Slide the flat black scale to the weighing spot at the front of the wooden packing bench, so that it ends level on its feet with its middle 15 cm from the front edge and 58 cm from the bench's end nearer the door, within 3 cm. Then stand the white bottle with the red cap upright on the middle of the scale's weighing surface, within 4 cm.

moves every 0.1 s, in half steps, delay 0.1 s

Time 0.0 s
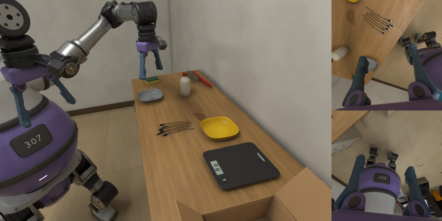C533 R422559344500600500446500416100e374520283 L480568424500600500446500416100e436517490

hold
L502500502
L507500505498498498500
L519500510494492493500
L532502518492488490500
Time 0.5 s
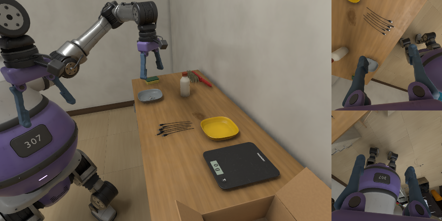C533 R422559344500600500446500416100e374520283 L482568424501600499448500415100e436517491

L544502525487484486500
L554504532484480483500
L563506538481476479500
L572512542479472478500e489558535
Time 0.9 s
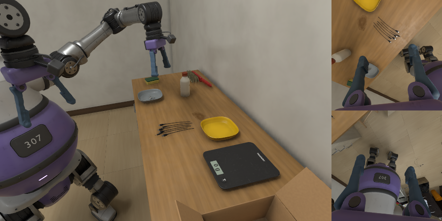C533 R422559344500600500446500416100e374520283 L492569430514598489459495409100e434524497

L577516545479470476500
L581522544477470476500
L586530539474470475500
L586538531474470475500
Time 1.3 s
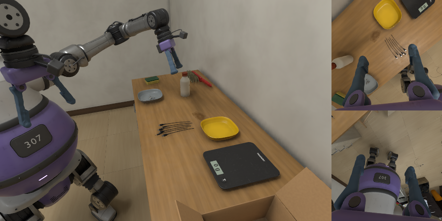C533 R422559344500600500446500416100e374520283 L510573440534591477479483404100e433540504

L586544519475470477500e510596500
L582552503477474480500e517596484
L578562483480478484500e526604468
L573574460483482489500e534602450
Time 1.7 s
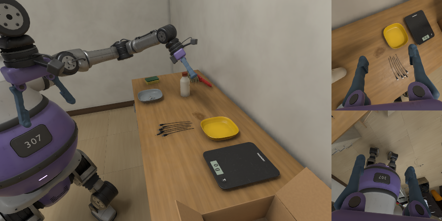C533 R422559344500600500446500416100e374520283 L528583443553579470495467406100e435562504

L562584436489488494500e541592434
L549588412496494499500e545578423
L534586391505500503500e549560412
L523574377511506504500e551542403
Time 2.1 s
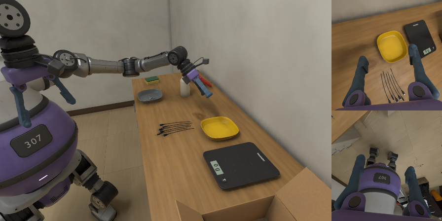C533 R422559344500600500446500416100e374520283 L541602427557576468501461408100e444583489

L513558368517510503500e548526400
L505540368520512500500e544512401
L501522371522514495500e541500403
L497506380521514493500e536490409
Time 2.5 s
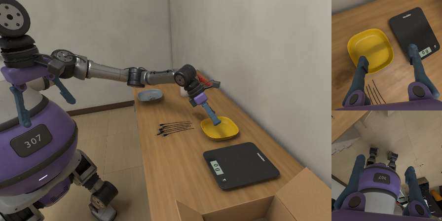C533 R422559344500600500446500416100e374520283 L543614398553581474494473404100e455589467

L496492393521512492500e529482416
L497482407520512488500e523478426
L497476419517510486500e517478435
L497476435516508488500e513478446
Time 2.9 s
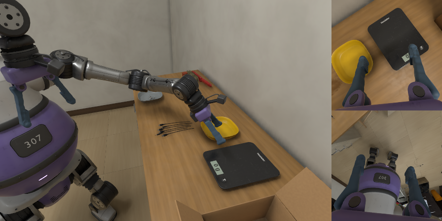C533 R422559344500600500446500416100e374520283 L543611375558580482483490402100e462586448

L496478450512506491500e510480459
L498482464509504492500
L500488480505502495500
hold
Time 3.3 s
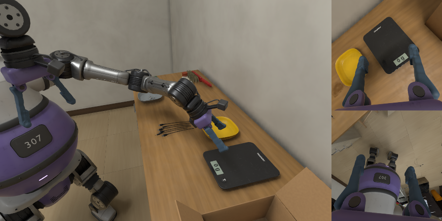C533 R422559344500600500446500416100e374520283 L542607365562577486479500402100e464581438

hold
L500502500
hold
L502508500
L512524499
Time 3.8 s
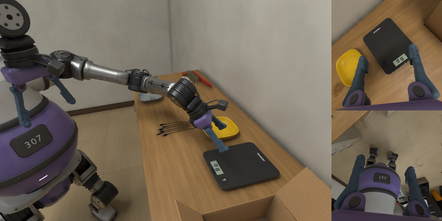C533 R422559344500600500446500416100e374520283 L542607364563577487479500402100e464581437

L524544497
L531560493
L536570494
L536572494
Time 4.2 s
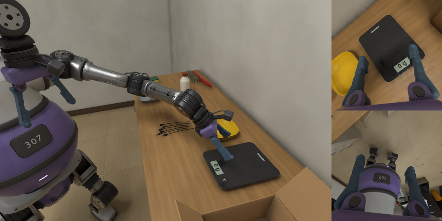C533 R422559344500600500446500416100e374520283 L548618363562577487479500402100e463583434

L532568495
L522556497
L510546498
L504538499
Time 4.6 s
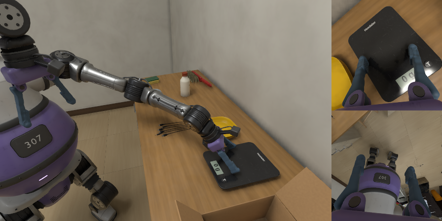C533 R422559344500600500446500416100e374520283 L554631363562577487479500402100e461586426

L498538498
L485540495
L468538493e496518519
L448536488e495520526
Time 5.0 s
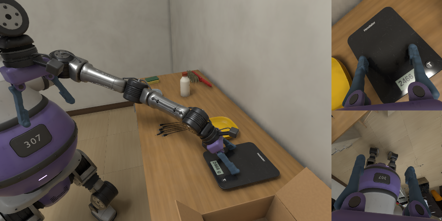C533 R422559345500600500446500416100e374520283 L553631362565575486479500402100e461587426

L440536486
L450532488
L463532491
L474530493
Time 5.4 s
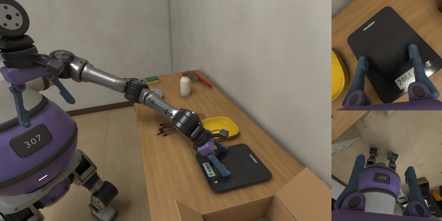C533 R422559345500600500446500416100e374520283 L545631360565575486479500402100e460590431

hold
L487532497501502506500
hold
hold
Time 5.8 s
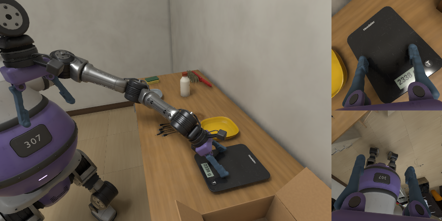C533 R422559345500600500446500416100e374520283 L544631360565575486479500402100e460590432

L489514496
L491496498
L498470500
L507446505
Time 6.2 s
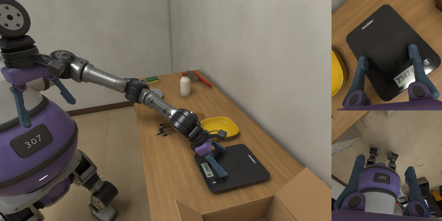C533 R422559344500600500446500416100e374520283 L543631360563576486479500402100e460590432

L511452512
L510474518
L507490513
hold
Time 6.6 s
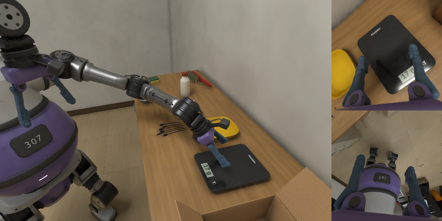C533 R422559344500600500446500416100e374520283 L545622363563576486479500402100e462587434

hold
hold
L513510493500494500500
L524520487500490500500
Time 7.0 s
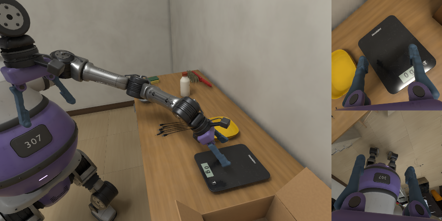C533 R422559344500600500446500416100e374520283 L546622363563576487479500402100e462587434

L530530479500488500500
L531536481500486500500
L520536488500490500500
L509534494
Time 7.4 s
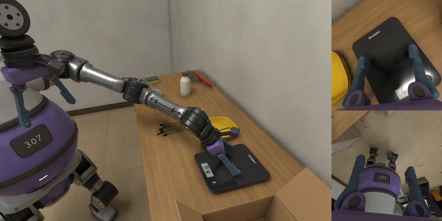C533 R422559344500600500446500416100e374520283 L552629359563577493489500401100e461585422

L506532499
L500532498
L482534494
L459534488
